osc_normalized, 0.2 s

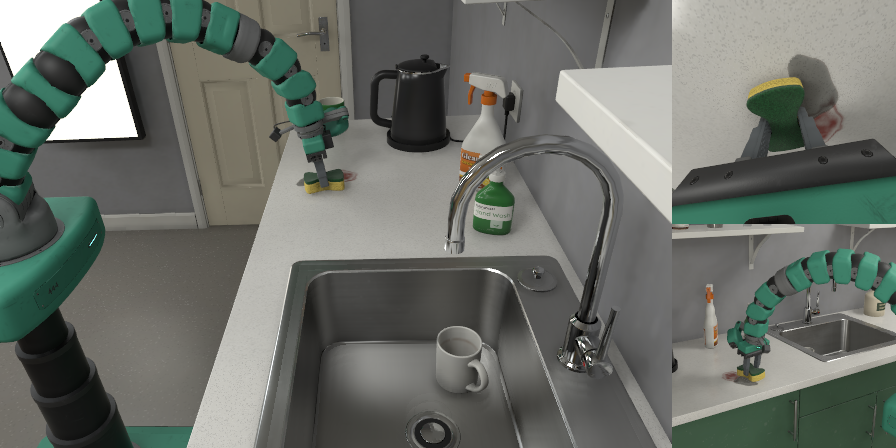R 611 335 936, 16 2 -99, -16 99 -1, 37. Camera 734 -831 1514, -7 85 -52, 100 5 -6

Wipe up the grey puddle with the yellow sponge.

[-0.026, 0.171, -0.008, 0.000, 0.000, 0.000, 0.41]
